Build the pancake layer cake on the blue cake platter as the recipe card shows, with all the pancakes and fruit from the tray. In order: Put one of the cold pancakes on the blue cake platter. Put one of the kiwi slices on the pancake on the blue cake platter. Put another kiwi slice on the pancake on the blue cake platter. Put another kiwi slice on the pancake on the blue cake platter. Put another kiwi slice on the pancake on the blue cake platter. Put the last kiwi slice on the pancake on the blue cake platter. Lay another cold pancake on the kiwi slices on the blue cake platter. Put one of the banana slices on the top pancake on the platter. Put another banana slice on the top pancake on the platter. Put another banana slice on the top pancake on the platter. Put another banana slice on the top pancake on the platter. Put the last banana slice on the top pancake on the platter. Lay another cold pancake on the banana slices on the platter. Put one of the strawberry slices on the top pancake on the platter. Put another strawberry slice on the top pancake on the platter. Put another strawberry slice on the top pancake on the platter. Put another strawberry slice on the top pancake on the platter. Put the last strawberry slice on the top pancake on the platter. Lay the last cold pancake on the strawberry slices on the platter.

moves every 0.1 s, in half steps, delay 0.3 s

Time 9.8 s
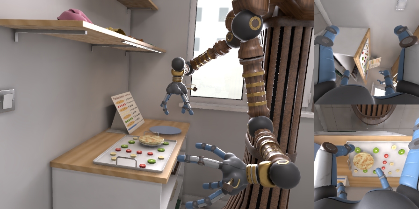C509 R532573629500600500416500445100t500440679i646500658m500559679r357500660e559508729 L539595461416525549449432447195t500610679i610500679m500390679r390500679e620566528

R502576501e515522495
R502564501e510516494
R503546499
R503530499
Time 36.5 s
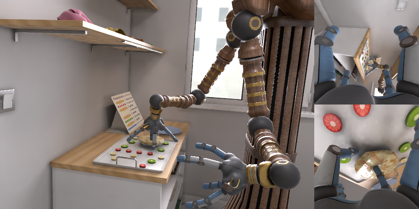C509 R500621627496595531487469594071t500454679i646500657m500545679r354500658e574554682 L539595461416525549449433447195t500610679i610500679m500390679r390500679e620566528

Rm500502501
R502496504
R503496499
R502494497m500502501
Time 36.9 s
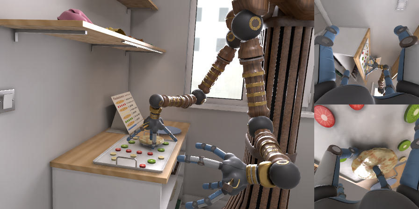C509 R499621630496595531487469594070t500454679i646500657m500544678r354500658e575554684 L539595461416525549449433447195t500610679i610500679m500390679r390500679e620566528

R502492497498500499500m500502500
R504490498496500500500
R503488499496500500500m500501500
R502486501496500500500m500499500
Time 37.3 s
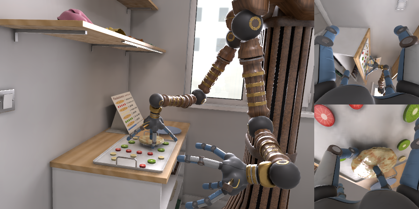C509 R499620630496595530487469594071t500454679i646500657m500546679r354500658e575554683 L539595461416525549449433447195t500610679i610500679m500390679r390500679e620566528

R500486504494500499500
R500488507491500500500e505498512
R502488508491500500500e507498516
R502488508491500500500
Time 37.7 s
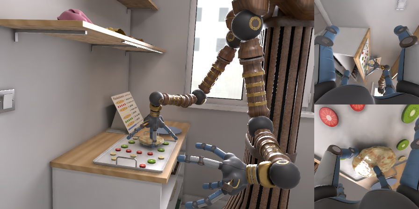C509 R500618629496596528486472595073t500454679i646500657m500547679r354500658e575554684 L539595461416525549449433447195t500610679i610500679m500390679r390500679e620566528

R501488510489500499500
R500490512492500498500t500502497m500498497
R500494512496502500500t500503499i499500501m500495499r501500501
R500500507t500502497i500500501m500498497r500500499
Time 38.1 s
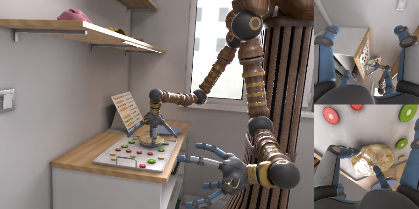C509 R499616630496598521486478597072t500454679i646500657m500546679r354500658e577554687 L539595461416525549449433447195t500610679i610500679m500390679r390500679e620566528

R501502505t500501500m500499500r500500499
R501502505t500503499i497500503m500496498r503500502
R502504504t500503494i499500500m500497494r499500499
R502506504t500503494i500500499
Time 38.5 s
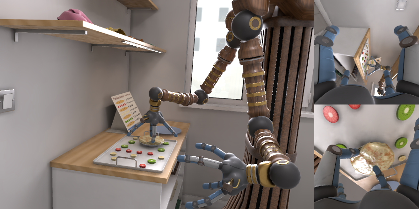C509 R499615632497598517487483598066t500457677i646500657m500542677r355500658e579554688 L539595461416525549449433447195t500610679i610500679m500390679r390500679e620566528

R502506501t500502494i502500498m500499494r498500499
R502504501t500504494m500497494
R503504499t500505494m500496494
R503506499m500496494
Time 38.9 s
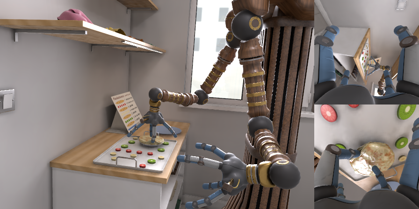C509 R499616633497598517487482598058t500460672i644500659m500539672r355500658e580555688 L539595461416525549449433447195t500610679i610500679m500390679r390500679e620566528

R502504497t500502497m500496497
R502502497t500501498m500496499
R502502497498500499500t500502499m500496500
R504504498496500500500t500505499m500495499
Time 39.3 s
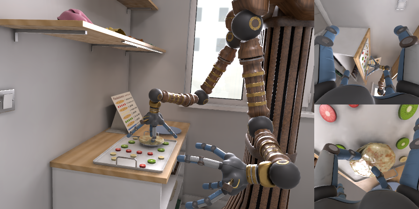C509 R499617632497598517487482598049t500465665i646500657m500534664r354500657e580555688 L539595461416525549449433447195t500610679i610500679m500390679r390500679e620566528

R504504498496500500500t500503500m500495500
R504502498496500500500t500505500m500495500
R502502497496500500500t500504500m500498500
R503502495t500501499i498500502m500494498r501500501
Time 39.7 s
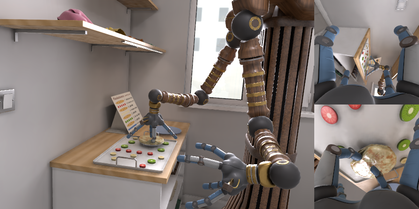C509 R499618631498599516487484598042t500468663i646500657m500530663r354500657e580555687 L539595461416525549449433447195t500610679i610500679m500390679r390500679e620566528

R503502495498500499500t500502500i500500501m500497500r501500500
R502500497497500501500t500505500m500496500
R501500498497500501500t500505500r500500499
Rt500505500
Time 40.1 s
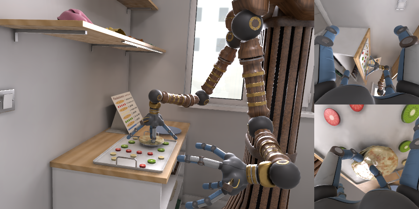C509 R499619630498599513487486598033t500473663i646500658m500525663r354500658e581556687 L539595461416525549449433447195t500610679i610500679m500390679r390500679e620566528

Rt500501499m500496498r496500496
Rt500501500m500499500r495500495
Rt500499500i502500498m500501500r495500496
R503496499t500498501m500504501e493494505
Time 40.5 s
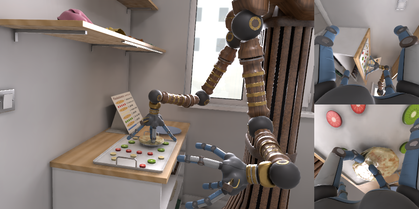C509 R499619629498599512487488598024t500478663i645500659m500522663r359500662e581556686 L539595461416525549449433447195t500610679i610500679m500390679r390500679e620566528

R503496495503500499500t500499500m500502500e487494502
R503496490506500501500t500496500m500505500r496500496
R504496489508500502500t500499500m500501500
R504496489511500501500t500495500m500506500
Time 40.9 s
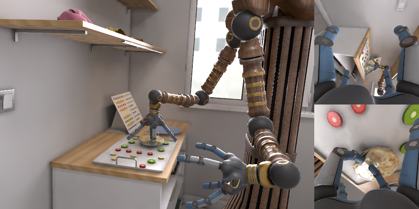C509 R499619629498599512487488598024t500477663i644500659m500521662r358500661e581555687 L539595461416525549449433447195t500610679i610500679m500390679r390500679e620566528

R505498487512500502500t500499500m500502500r496500496
R505498487512498502500t500494500m500506500r497500497
R504500489513500501500t500498500m500502501
R503500490515500502500t500494500m500506500
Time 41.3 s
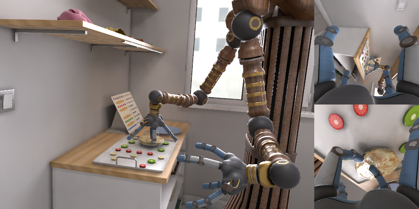C509 R500618627498598518487482597031t500474663i644500659m500525662r357500661e578555685 L539595461416525549449433447195t500610679i610500679m500390679r390500679e620566528

R503500490514500503500t500497501m500502501r497500497
R503496490512500502500t500496501m500506502
R504496493512500502500t500496503m500503502r497500497
R502494497512500502500t500496504m500507506r497500497
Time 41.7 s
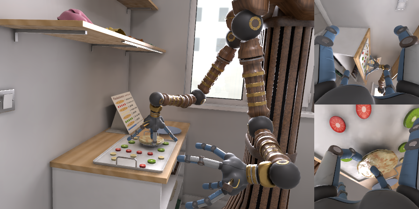C509 R500618625497596528487472595040t500470663i644500659m500530663r358500661e573554681 L539595461416525549449433447195t500610679i610500679m500390679r390500679e620566528

R502494497511500501500t500494507m500506507r497500497
R504496498508500502500t500493507m500505505r497500497
R504498500506500501500t500497503r497500497
Rt500497502r497500497
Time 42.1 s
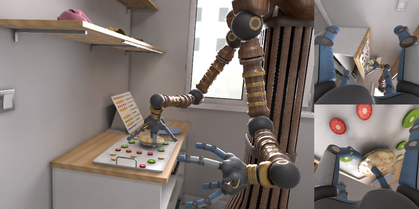C509 R500617623495592538487461591053t500464667i644500659m500536667r360500663e570553678 L539595461416525549449433447195t500610679i610500679m500390679r390500679e620566528

Rt500501499
R502500501t500502498r495500496
Rt500502498r494500495
hold
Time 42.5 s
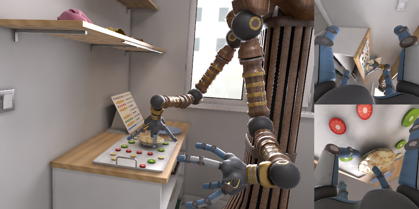C509 R501617623494591542488458590061t500459672i644500659m500540671r363500665e568553676 L539595461416525549449433447195t500610679i610500679m500390679r390500679e620566528

R510498503500490500500r495500496e500496516
R519498506500474500500r495500496e507494532
R525500509500466500500r495500496e515492543
R525500512500464500500r497500497e514490547
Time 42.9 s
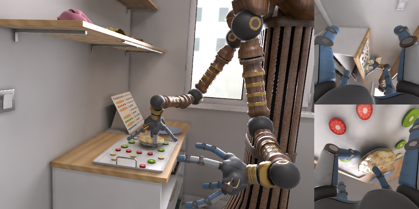C509 R501617623494591542487458590059t500461670i644500659m500540671r360500663e568553676 L539595461416525549449433447195t500610679i610500679m500390679r390500679e620566528

R524502514500464500500e510486552
R522504517500464500500
R515506518500474500500
R503508515
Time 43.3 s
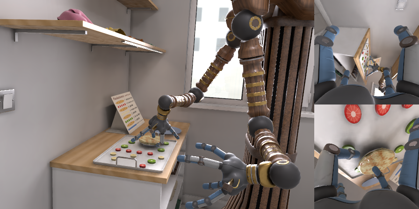C509 R505617624483591539465457583059t500461670i644500659m500540671r355500659e570551685 L540595461416525549449433447195t500610679i610500679m500390679r390500679e620566528

R496508511499498497500
R493506512
R495504513
R495500513i502500498m500499499
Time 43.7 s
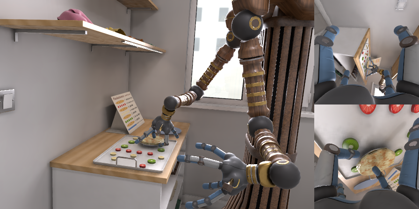C509 R507619627477590536452457577059t500461670i644500659m500540671r354500658e572548694 L539595461416525549449432447195t500610679i610500679m500390679r390500679e620566528

R497498510t500501499i503500497
R499496506497500501500i502500498
R501494503495500497500t500502498m500499499
R502494501493500496500t500503499i501500499m500495498r503500503
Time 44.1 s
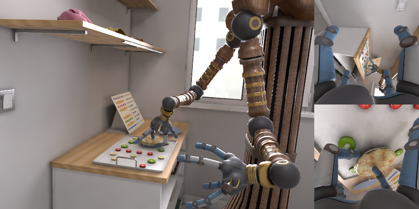C509 R505620630478591536452458577059t500461670i644500660m500540670r354500658e572548695 L539595461416525549449433447195t500610679i610500679m500390679r390500679e620566528

R502494501491500495500t500501498i503500497m500497496r499500500
R502494501491500495500t500503497i503500497m500501500
R501494503491500495500t500501499i502500498m500498499r501500500
R501496503490500494500t500500499i503500497m500498496r500500499
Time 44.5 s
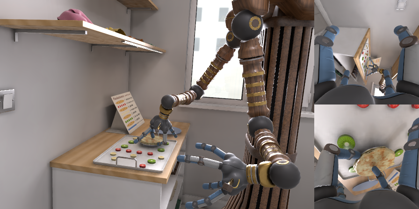C509 R505619630479592533451461578055t500463668i643500660m500538669r355500658e573548696 L539595461416525549449433447195t500610679i610500679m500390679r390500679e620566528

R500496504488500493500t500503497m500496495
R500496504488500493500m500497496
R500496504490500494500t500503497m500496499
R500498504491500495500t500502499m500495500e501496510
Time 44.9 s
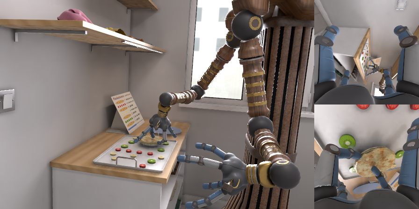C509 R505618630484595525449470581050t500465666i642500662m500534665r359500662e575548698 L539595461416525549449433447195t500610679i610500679m500390679r390500679e620566528

R500500504491502495500t500507499m500495500
R500500504491500495500t500502500m500495500
R501500503493500496500t500506500m500495500
R502502504493500496500t500501499m500499499
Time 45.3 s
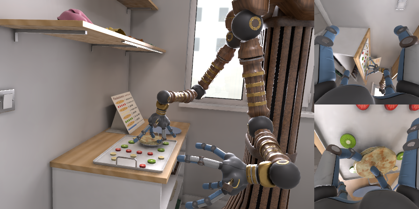C509 R505618631488598518448478583041t500468663i641500662m500529663r360500662e576547700 L539595461416525549449432447195t500610679i610500679m500390679r390500679e620566528

R503502502493500496500t500504498i503500498m500497497r496500497
R502502501493500496500t500502500i505500496m500497500r494500495
Rt500504501m500496501
hold
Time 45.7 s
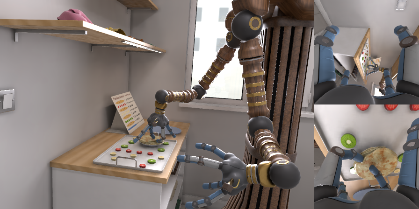C509 R504619631492599513448485584032t500474662i642500662m500525662r360500662e578547701 L539595461416525549449433447195t500610679i610500679m500390679r390500679e620566528

R503498499t500501499i501500499m500499499r499500499
Rt500503498i499500501m500495497r502500502
Rt500501499i501500499m500498499r501500500
Rt500503499i499500500m500496498r501500501
Rt500503498i495500504m500495497r504500504
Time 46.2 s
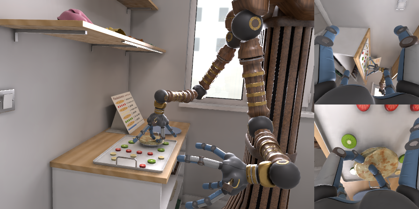C509 R505619631493599510447488584024t500478663i645500659m500521663r354500658e579547702 L539595461416525549449433447195t500610679i610500679m500390679r390500679e620566528

R502500501498500499500t500502502i503500497m500500502r496500496
R503500499497500498500t500499501i505500495m500501501r497500497
R504500498495500497500t500499502i508500493m500502503r495500496
R504500498495500497500t500501501
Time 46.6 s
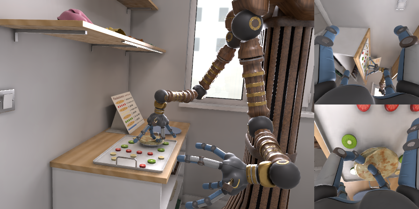C509 R505619631493599510447488584017t500481661i640500663m500517660r358500661e579547702 L539595461416525549449433447195t500610679i610500679m500390679r390500679e620566528

R504500498497500498500t500502499i504500496m500498499r501500501
R504500498497500498500t500501500i504500496m500499500r500500499
R504500498497500498500t500505500m500496500r500500499
R505500499497500498500t500504501m500497501r499500499
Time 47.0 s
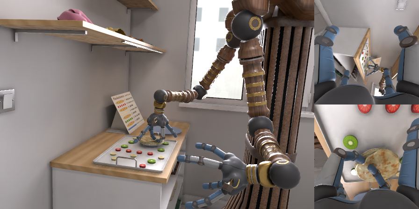C509 R505619630495600507447491584018t500480663i642500661m500518662r354500658e579548701 L539595461416525549449433447195t500610679i610500679m500390679r390500679e620566528

R505500499t500505501m500496501
Rt500505500m500496500
R503500499t500505500m500495500
Rt500505500m500495500
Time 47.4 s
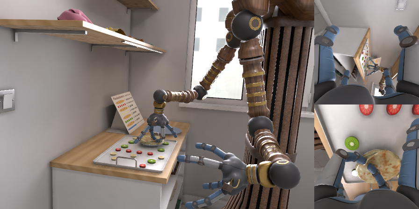C509 R506619629497600505447494585010t500485663i641500662m500515662r355500657e580548701 L539595461416525549449433447195t500610679i610500679m500390679r390500679e620566528

Rt500505500m500495500
R502492501502500501500t500505499m500494500
R502486501t500504499m500495500
R502478501t500504496i504500496m500494495r502500501
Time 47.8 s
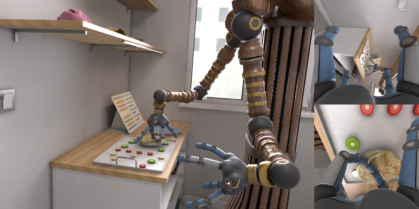C509 R506620629497600504447495585001t500490663i641500662m500511663r354500658e580548701 L539595461416525549449433447195t500610679i610500679m500390679r390500679e620566528

R500470504498500499500t500507495i500500499m500492494r507500506
R497458510497500498500i498500502r508500506e490488513
R494446515497500498500i498500502r507500505e487484515
R488432521497500498500i499500501r508500506e486482517
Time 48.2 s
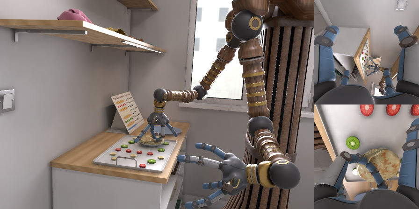C509 R506617629496600505447494585000t500491666i641500662m500510666r355500658e580548701 L539595461416525549449433447195t500610679i610500679m500390679r390500679e620566528

R486428524495500497500i499500501e483480518
R492450518i498500501r505500504
Rr507500504
R502498501r506500504
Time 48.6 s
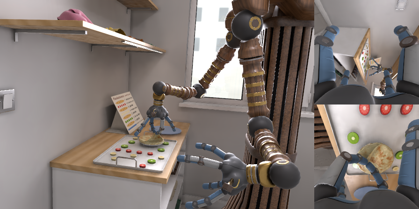C509 R504605632498600503447497585000t500491665i637500665m500510665r364500665e578545705 L539595461416525549449433447195t500610679i610500679m500390679r390500679e620566528

Ri496500503
Ri494500504
R503518499502500501500i495500503
R506552494505500503500i498500501
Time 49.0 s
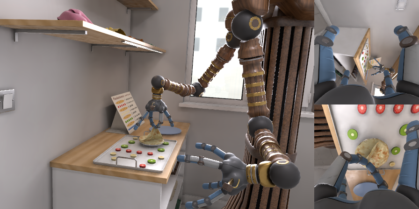C509 R503599634499600501447498585000t500491665i635500667m500510665r371500670e576543706 L539595461416525549449432447195t500610679i610500679m500390679r390500679e620566528

R512566486509500505500i498500501
R518554476509500505500i497500502e505514482
R521538471508500507500e501510482
R522528466508500507500i498500501e500512479
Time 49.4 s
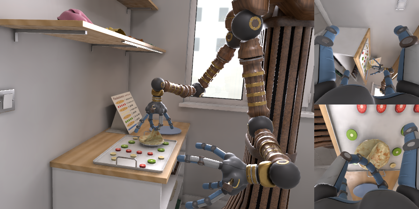C509 R503602634498600502447497585000t500491665i629500670m500510665r373500671e577545705 L539595461416525549449432447195t500610679i610500679m500390679r390500679e620566528

R524520466508500507500e497512477
R524514466510500506500
R522512469512500507500
R520514472511500509500
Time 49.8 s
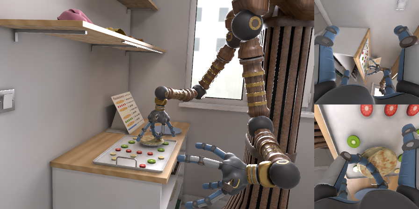C509 R506614628494599509447489584000t500491665i627500672m500510665r373500672e578548701 L539595461416525549449433447195t500610679i610500679m500390679r390500679e620566528

R514512483511500509500t500505496i502500499m500493495r499500499
R506506494510500506500t500501497i509500494m500496496r491500494
R502502501509500505500t500498497i516500489m500500497r484500489
R499498506506500506500t500493498i516500488m500505498r483500487
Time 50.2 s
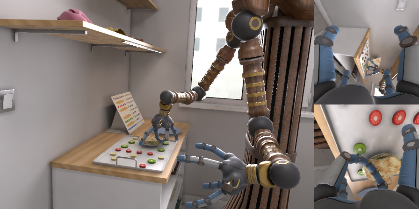C509 R511618621489598518448479583000t500491665i626500672m500510665r373500672e576550695 L539595461416525549449433447195t500610679i610500679m500390679r390500679e620566528

R499496506506500506500t500497498i512500491m500503498
R499496506509500505500t500493499m500508499
R499498506509500505500t500497500m500504500
R498498508507500504500t500493501m500507501
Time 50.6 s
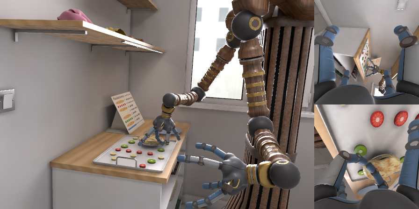C509 R511619620485596524449472582001t500490663i638500665m500510663r362500664e575550693 L539595461416525549449433447195t500610679i610500679m500390679r390500679e620566528

R499498506505500503500
R499498506505500503500t500494500m500507500
R499498506m500504500
R499498506502500504500t500494500m500506500
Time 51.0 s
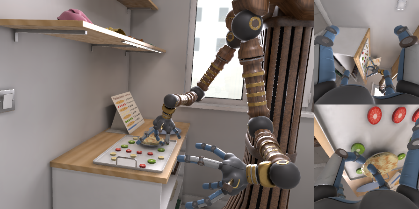C509 R510618622482594530451465580016t500482663i646500658m500518662r354500657e573550692 L539595461416525549449433447195t500610679i610500679m500390679r390500679e620566528

R499498506504500505500t500496500
R501498505t500494500m500506500
R499498506503500502500
R498498508503500502500t500494500m500506500e489492503
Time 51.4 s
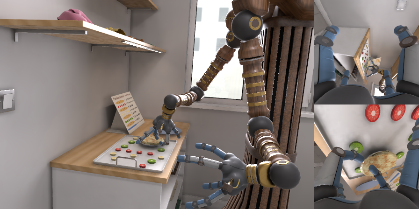C509 R509618623480592532451462579029t500476663i646500658m500524663r354500657e572549692 L539595461416525549449433447195t500610679i610500679m500390679r390500679e620566528

R499498506t500497500e491492504
R499496506502500501500t500495503m500506504e496496502
R500496504502500501500t500497502m500504503
R500496504t500495506m500507507
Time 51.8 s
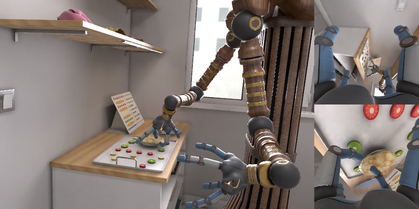C509 R509618624478591535452459578039t500470663i646500658m500529663r354500657e571549692 L539595461416525549449433447195t500610679i610500679m500390679r390500679e620566528

R500496504t500494507
Rt500497504m500504504
R502500504t500497503
Rt500500499
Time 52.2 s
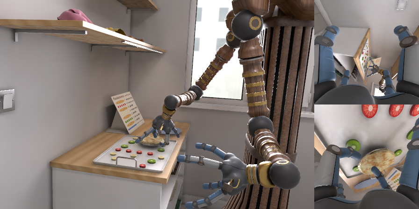C509 R508617625478591536452458577052t500464666i646500658m500536667r354500657e571548693 L539595461416525549449433447195t500610679i610500679m500390679r390500679e620566528

R502500501t500501499
Rt500502498
Rt500499500
R500502504t500499501
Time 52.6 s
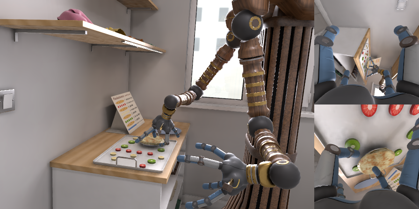C509 R508617626478591536452458577060t500460671i646500658m500540670r354500657e571548693 L539595461416525549449433447195t500610679i610500679m500390679r390500679e620566528

R497508510
R495512513
R494512515
R494508515
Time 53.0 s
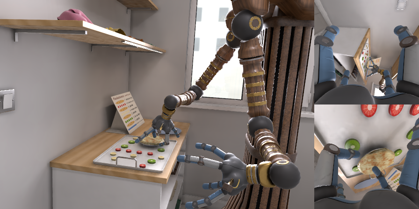C509 R508617626478591536452458577060t500460670i646500658m500540670r354500657e571548693 L539595461416525549449433447195t500610679i610500679m500390679r390500679e620566528

R494502515
R496498511t500501499m500499499
R499494506498500499500
R501492503495500497500t500503497
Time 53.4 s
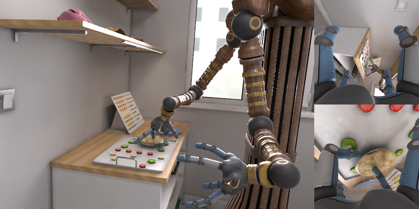C509 R506620629478591536452458577060t500460671i646500658m500540670r354500657e571548694 L539595461416525549449433447195t500610679i610500679m500390679r390500679e620566528

R501494503493500496500t500504498i498500502m500495498r502500502
R502494501491500495500t500501498i500500499m500498497r499500500
R502494501491500495500t500502497
R503494502493500496500t500501500i499500500m500498499r501500501
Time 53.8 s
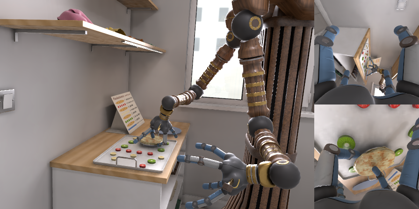C509 R505619630479591534452460578057t500462670i646500658m500539670r354500657e572547696 L539595461416525549449433447195t500610679i610500679m500390679r390500679e620566528

R502494504493500496500t500499500i503500497m500499498r501500500
R500494504491500495500t500503496m500496496
R497494505490500494500r499500499
R498496508490500494500t500504497m500496498
